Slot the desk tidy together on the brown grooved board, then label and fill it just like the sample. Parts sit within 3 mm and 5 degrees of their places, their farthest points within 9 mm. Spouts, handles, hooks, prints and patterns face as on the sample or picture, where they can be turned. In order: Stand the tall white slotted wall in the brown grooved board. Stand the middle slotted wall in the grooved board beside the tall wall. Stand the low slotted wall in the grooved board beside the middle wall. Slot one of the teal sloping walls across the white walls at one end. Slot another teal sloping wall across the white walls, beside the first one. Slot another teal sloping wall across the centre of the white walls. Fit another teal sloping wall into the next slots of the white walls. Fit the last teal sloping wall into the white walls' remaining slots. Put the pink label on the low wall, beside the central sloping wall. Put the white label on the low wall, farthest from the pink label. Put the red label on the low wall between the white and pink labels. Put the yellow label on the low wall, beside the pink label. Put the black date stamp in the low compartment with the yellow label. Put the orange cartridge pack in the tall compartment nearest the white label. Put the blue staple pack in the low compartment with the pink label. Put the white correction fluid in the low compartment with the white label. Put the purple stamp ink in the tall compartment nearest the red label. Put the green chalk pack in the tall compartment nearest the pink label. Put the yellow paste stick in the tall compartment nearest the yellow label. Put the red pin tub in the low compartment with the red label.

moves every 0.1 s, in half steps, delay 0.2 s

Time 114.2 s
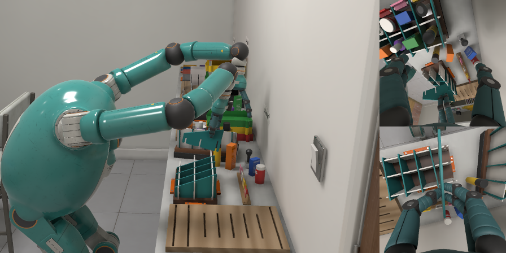C519 R525642656481598510512492599000t500492644i512507646m488507646e498604590 L548636697491598485586500449126t500575645i512426647m488426646e490589743

R494520516
R499516502
R500506500
hold
hold
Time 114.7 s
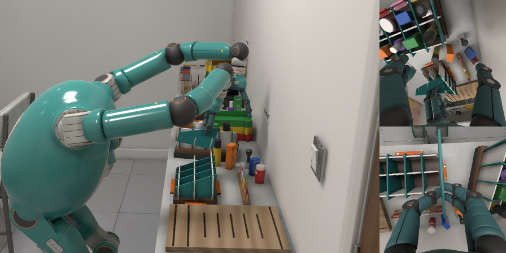C519 R522645663478597509503492600000t500492644i512507646m488507646e499606594 L548636697491598485586500449126t500575645i512426647m488426646e490589743

R501502498500498500500
R503506499
R503510499500498500500
R503512499
R501512498e499498494
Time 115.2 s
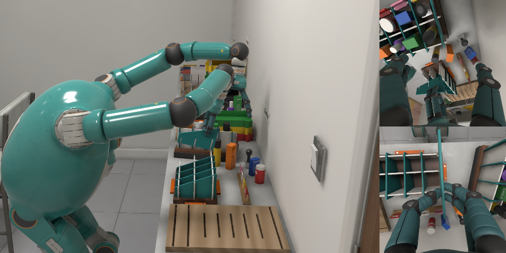C519 R522647663478597509502491600000t500492644i512507646m488507646e499606595 L548636697491598485586500449126t500575645i512426647m488426646e490589743

R500512500
R500510500
R500510500
R500510500
hold
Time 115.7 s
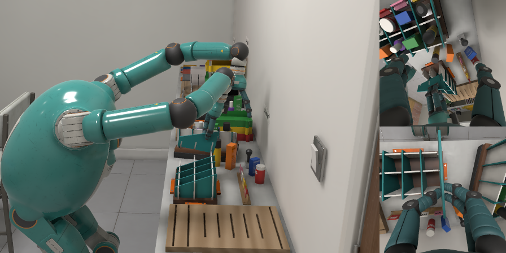C519 R523649663479597509501491600000t500492644i512507646m488507646e499607594 L548636697491598485586500449126t500575645i512426647m488426646e490589743

hold
hold
R501508498
R501514498
R500516500501500498500
R497516501501500496500
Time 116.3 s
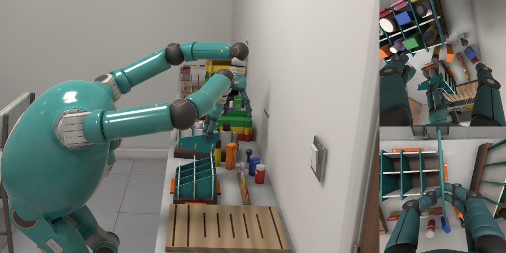C519 R523651663478597509501491600000t500492644i512507646m488507646e500608594 L548636697491598485586500449126t500575645i512426647m488426646e490589743

R490518501499500487500
R486518500500500478500t500521488i500482491
R486518500501498474500
R486520500501500477500
R490522501500500486500
